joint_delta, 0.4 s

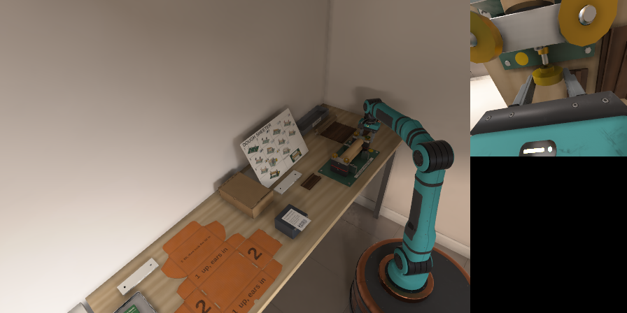R joints 61 7 97 2 78 44, 385 -565 50, 2 6 -100, 96 -27 0, 54. Base. Camera 349 1047 1269, 39 -66 -64, -90 -41 -13

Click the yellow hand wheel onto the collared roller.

R493494506500500505491
